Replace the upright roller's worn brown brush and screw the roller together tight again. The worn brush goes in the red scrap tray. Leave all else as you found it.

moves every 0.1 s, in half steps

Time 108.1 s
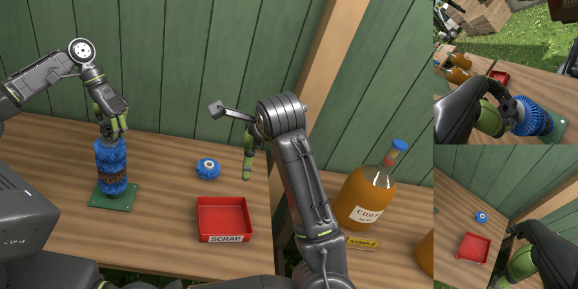C541 R535623381500600499513501599096t515488623i521606624m504606625r487607622l472604602e560624308 L447657428500600500418500557031t515476624i525430625m505430625r490460562l479461556e382632393

Li497518495m500517494l501499498
Lr500500497l501499498
L498496498500496500500t502469489i497516495l500500498
L498496498500474500500t503465487i497518495m500518493r500499497l500500498
L496496499500448500500t503466487m501517493l500500498
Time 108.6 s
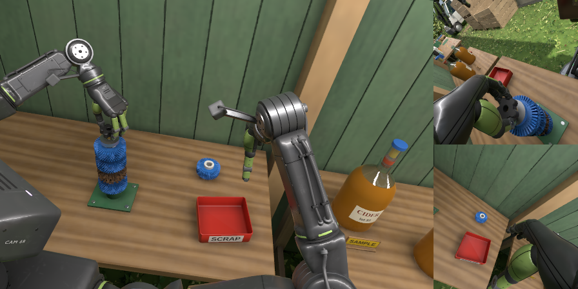C541 R535623381500600499513501599096t515488623i521606624m504606625r487607622l472604602e560624308 L447657428500600500411500546029t515476624i525431625m505433625r490460558l479460553e379633393

L494496499502422500500t504465486i496518494m501516493l500499498e410494494
L494494499502404500500t504470490i496516495m501513495r500499498
L492494499500400498500t504466487i496518494m500516493e417464474
L494492499500400498500t505460483i495522493m500519492r499499499l500499499
L494492497500400500500t506458481i495523492m500520491r499498499
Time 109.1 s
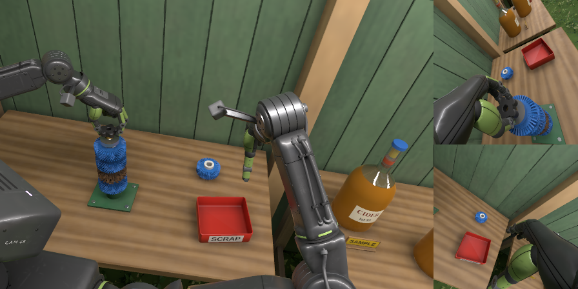C541 R535623380500600499513501599096t515488623i521606624m504606625r487607622l472604602e560624307 L447657428500600500407500462028t514475624i526431625m505433625r490458556l478458551e358626389

L496490497500400500500t506456479i495526491m500523490
L496490497500400500500i495527491
L498490498502400500500e540428473
L498490500502398502500t506458481e564430474
L498490500500396502500t506461483i495522493m502520492e582440477
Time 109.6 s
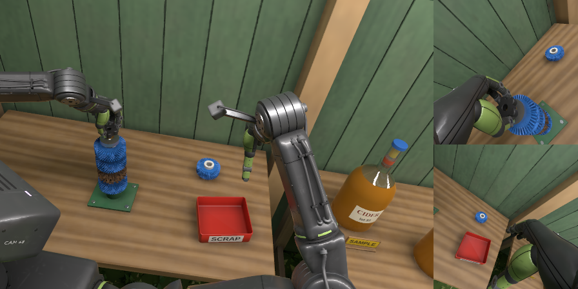C541 R535623380500600499513501599096t515488623i521606624m504606625r487607622l472604602e560624308 L447656428500600500475500403024t514473624i526435625m503435625r490457556l478458551e363609382

L498490502500394500500t505464486i495518494m502519493e594454480
L496496499500394502500t504467487i495517494m502518493e603472486
L496496499500406502500t504471489i495516495m501517493
L498498500500424502500t503474491i495515495m501515494
L498494500500452500500t503476493i495513496m501514495
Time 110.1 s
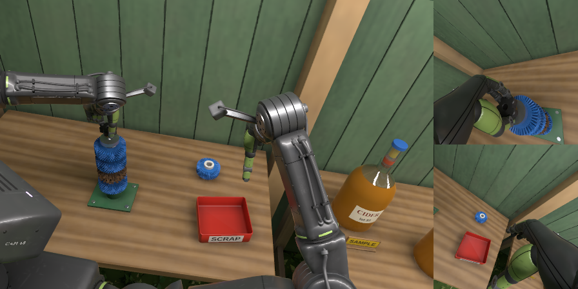C541 R536623380500600499513501599096t515488623i521606624m504606625r487607622l472604602e560624308 L447656428500600500554500416024t514473624i527434626m504434626r490457556l478458551e386603378

L496490499500480500500t503477493
L496490499t503478493i495512496m502513495
Lt502479494i496512497m502512495
Lt501484495i496510497m502510496
Lt501481495i496512497m502512496
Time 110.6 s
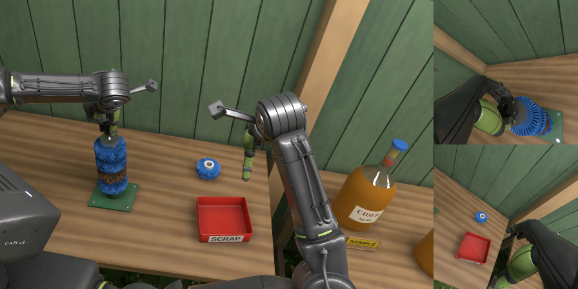C541 R535623381500600499513501599096t515488623i521606624m504606625r487607622l472604602e560624308 L447654428500600500557500418025t515474624i527433626m504434625r490457556l478458551e389603378

L498496498t501480494m501512495
L496486497t501477493i495514496m501514494
L496472497e506488489
L479464493500504500500i495513496
L456466484500510500500
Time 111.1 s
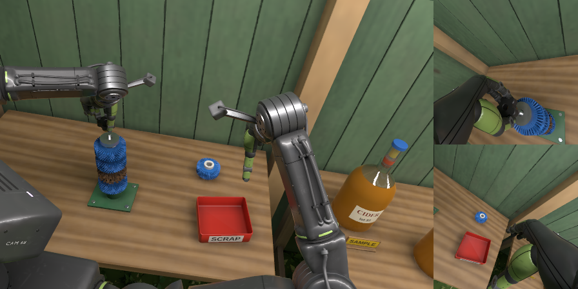C541 R536623380500600499513501599096t515488623i521606624m504606625r487607622l472604602e560624308 L444649428500600500555500417025t515474624i527433626m504434625r490457556l478458551e388601376

L428474478500518500500
L409486473500524500500
L401502472500526500500t501476492i496514496m502514494e382494480
L405520471500526500500t502473490i495516495m502516493e384506478
L423548475500522500500t502470489i495517495m501517493e403522489
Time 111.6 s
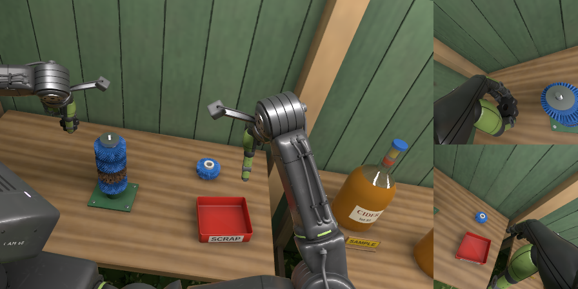C541 R535623380500600499513501599096t515488623i521606624m504606625r487607622l472604602e560624308 L421650421500600501536500407025t515473624i527434626m505434625r490457556l478458551e359599372

L444574482498518500500t502468488i494518494m501518492e425532500
L463592489498516500500t502469488e451536507
L475598493500512500500t501477493i495513496m502514495
L479600493500510500500t501479493m502513495
L479598493500510500500t501481495i496511497m502512496
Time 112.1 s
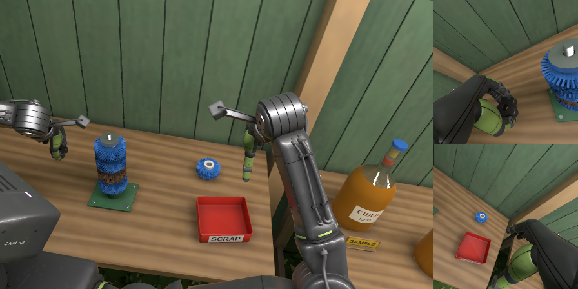C541 R536623380500600499513501599096t515488623i521606624m504606625r487607622l472604602e560625308 L412676419500600500524500403025t514473624i527433626m504434625r490457556l478458551e345609375

L479600493500510500500t501482495
L479600493500510500500t501481495e485542518
L479600491500510500500t501482495e488542516
L479598491500510500500t501480494m501513495e487548518
L481594493500510500500t501479493i495512496
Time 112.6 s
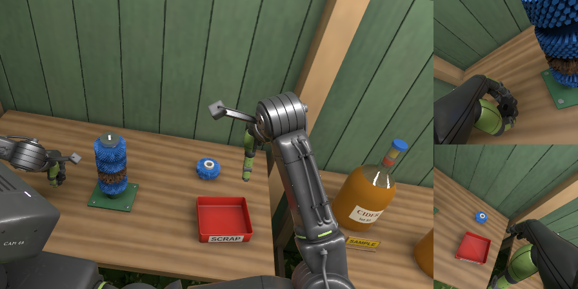C541 R535623380500600499513501599096t515488623i521606624m504606625r487607622l472604602e560625308 L407703417500600499514499401025t514474624i527433626m504434626r490457556l478458551e341622380

L483586494500510500500t501480494e482566516
L485570494500508500500e480564511
L486550496502506500500t501478493i495513496m502514494
L492526499t501477493i495514496m502515494
hold
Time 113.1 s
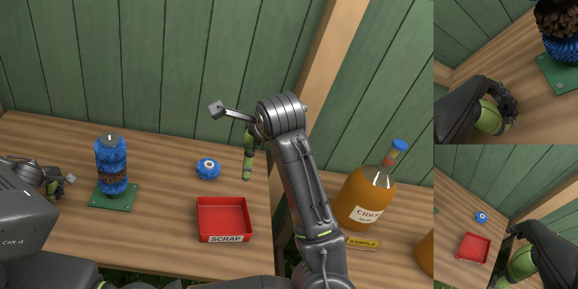C541 R535623381500600499513501599096t515488623i521606624m504606625r487607622l472604602e561624308 L404718417500600500508500400025t514473624i527433626m504434625r490457556l478458551e338634383

hold
Lm501514494
hold
R496496499 L498498498
R491494507500500498500
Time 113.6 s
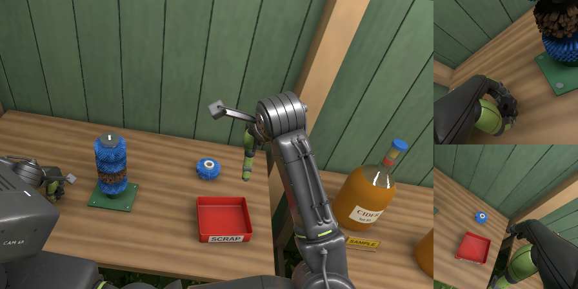C541 R535623381500600499513501599096t515488623i521606624m504606625r487607622l472604602e560624308 L405717417500600500509500400025t514473624i526433626m504434625r490457556l478458551e338634383

R481490522501500496500
R467486536501500492500e483470534
R453484550501500490500e477466549
R439486564502498488500e471464563
R421492576503496490500e461462575
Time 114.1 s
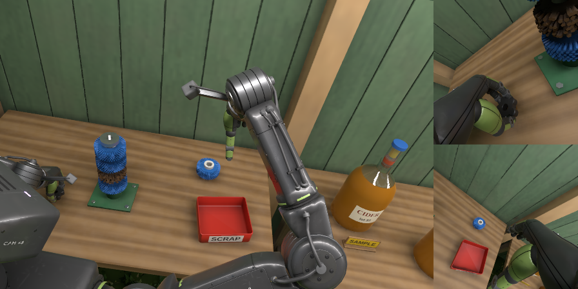C541 R524620394508600500512499599096t515488623i521606624m504606625r487607622l472604602e555617318 L405717417500600500509500400025t514473624i526433626m504434625r490457556l478458551e338635383

R402500582503494490500e452466584
R387510586503490492500e445474595
R371520585503486494500e436484602
R360532580502484498500e430496601
R351542569502484502500e426510599
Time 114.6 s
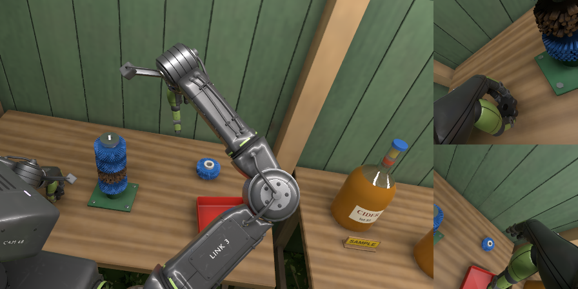C541 R492626418513599502501498600096t515488623i521606624m504606625r487607622l472604602e540611344 L404718417500600500509500400025t514473624i526433626m504434625r490457556l478458551e338635383

R351548556501482506500e424522595
R355552543499482510500e426530585 Lt500478493i496513496m502515494
R367550530496484512500e430534571
R382546518496486512500e438534558
R404540509496488512500e450532544
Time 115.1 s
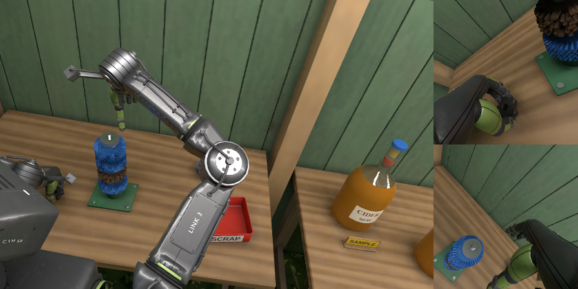C541 R455640428504600501486500599096t515488623i521606624m504606625r487607622l472604602e520618366 L404717417500600500509500400025t514473624i527434626m504434625r490457556l478458551e338634383

R427530502499492510500e461528531
R456518498499496506500e475520521
R480506497499498504500
R496500497
hold
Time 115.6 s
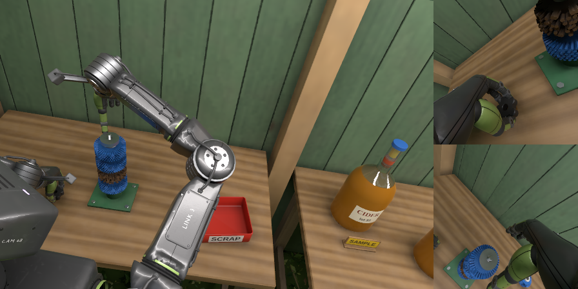C541 R446644428500600500483500599096t515488623i521606624m504606625r487607622l472604602e514622370 L404717417500600500509500400025t514473624i527434626m504434625r490457556l478458551e338634383

hold
hold
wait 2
R503494494
hold
R503496496
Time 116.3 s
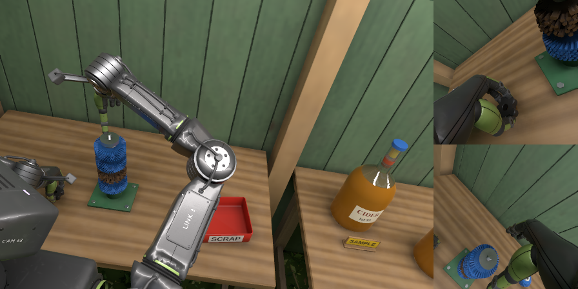C541 R446643428500600500483500599096t515488623i521606624m504606625r487607622l472604602e514622370 L404717417500600500509500400025t514473624i527434626m504434625r490457556l478458551e338634383

hold
hold
R500516498t500510501i500490501m500489500r500489500l500492504
R500534498t500512501i500488501m500488500r500488500l500491505
R502552500t500513501i500487500m500488500r500489500
R502562502t500504501i500499500m500499500r500495500l501495502
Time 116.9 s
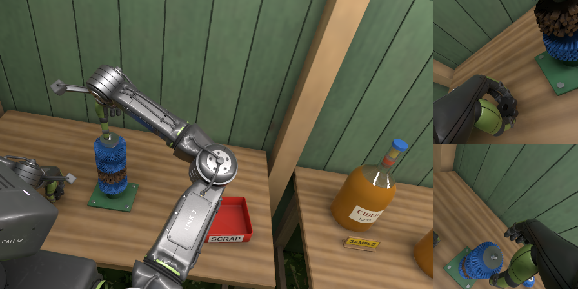C541 R446652428500600500483500599077t515501625i521592625m504594625r488594622l472596607e516626371 L404717417500600500509500400025t514473624i527434626m504434625r490457556l478458551e338634383

R502560500t501520500i500491501m500494500r500494500l501495502
R500552500t500504500i500496500l500498501
R500538498t500499499i500497500m500495500l500497501
R500528498t500506499i500496500m500496500e504510501
R502514498t500497500i500501500m500499500
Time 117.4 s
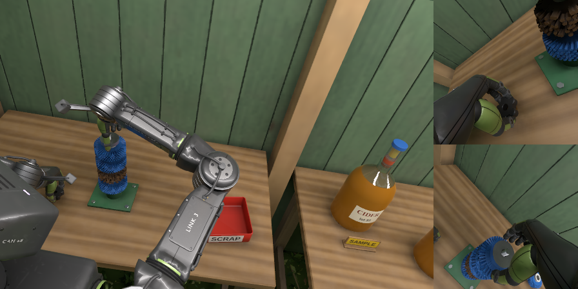C541 R446664429500600500483500599061t515511625i521586626m504588625r488589622l472590609e518632372 L404718417500600500509500400025t514473624i527434626m504434625r490457556l478458551e338635383

hold
hold
R500498498500498500500t500509500i500490500m500488500r500488500l500487500
R500500498t500509500
Rt500509500i500490500m500488500r500488500l500489500
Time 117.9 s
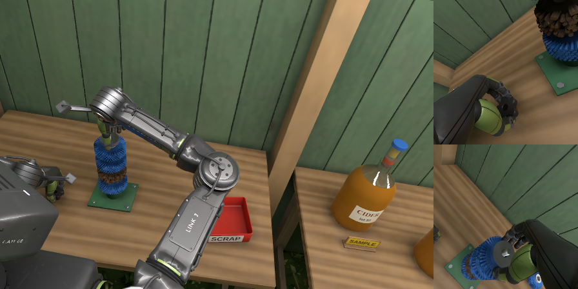C541 R446664429500600500482500598050t515514625i521579626m504579626r488579622l473578609e518632372 L404717417500600500509500400025t514473624i527434626m504434625r490457556l478458551e338635383

Rt500509500i500494500m500501500r500495500l500496500
R501498496500502500500t500506499i500495499m500498499r500496500
Rt501524495i500487498m500492498
Rt503539487i499477494m500486496
Rt504542485i499475494m500485496
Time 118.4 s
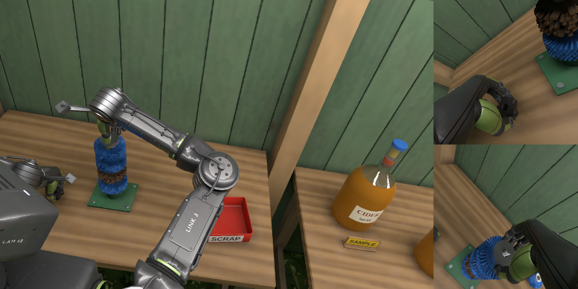C541 R446664429500600500483500599045t515518624i522578626m503579625r488574622l473575609e518632372 L404717417500600500509500400025t514473624i527434626m504434625r490457556l478458551e338635383

Rt505544483i499471492m501481495r500497500l500498500
Ri499470492r500495500l500496500
Rt504540485i498472493l500496500
Rt503535488i498475494m501483496
R500486498t502528492i498480496m501486497
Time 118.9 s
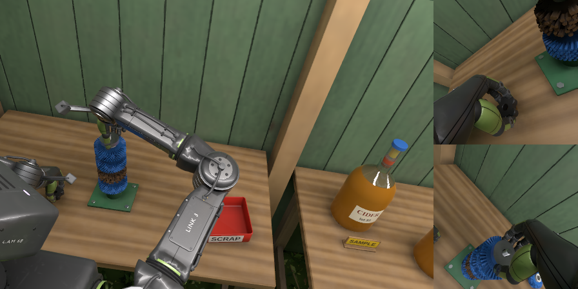C541 R446664429500600500483500599045t516518624i522578626m503578626r488569622l472571609e518632372 L404717417500600500509500400025t514473624i527434626m504434625r490457556l478458551e338635383

R501474496t501520496i499485498m501488498
R501462496t501518497i499486498m501490498
R501458496t501517497
R501460496t501519496
R501466496t502524495i498484497m501489497
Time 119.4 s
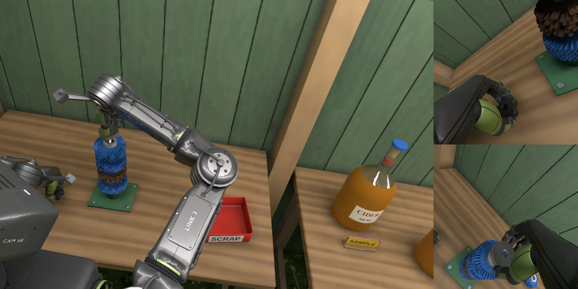C541 R446655429500600500483500599046t515516624i522577626m503577626r488569622l472571609e517628372 L404717417500600500509500400025t514473624i527434626m504434625r490457556l478458551e338635383

R501480496t502531492i498481496m501488497
R502490498t503534490i499479495m501487496
Rt503535490i499479495 Li495513496m501516493
R502496498
R505496497t502533490
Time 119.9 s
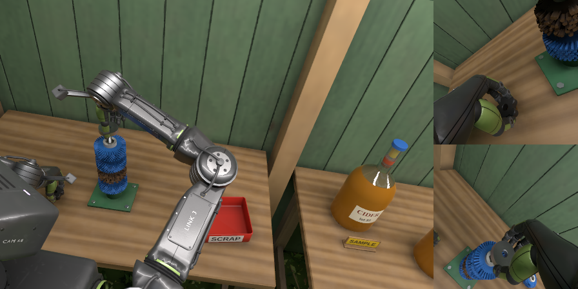C541 R446654429500600500483500599045t516517624i521577626m503577626r488569622l472571609e516627372 L404717417500600500509500400025t514473624i527434626m504434625r490457556l478458551e338635383

R523496495t502531492i499480496
R547498494t502529493i499481496m502488497
R574504492t501527493i499482496
R590514490t501526494i498484496m501489497e571518465
R594536491t501524495i498484497e576530460
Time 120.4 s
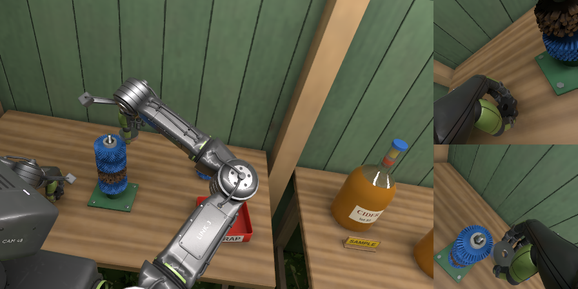C541 R463656427500600500483500599046t515516624i521577625m504577626r488569622l472571609e528630366 L404717417500600500509500400025t514473624i527434626m504434625r490457556l478458551e338634383

R586556492i499485497m501490497e570542461
R570578493t501526494i499484497m501489497e557548465
R551588495t502529493i499483497
R537598495t502532492i499481496m501488497
R529600496t502535490i499479495m501487496
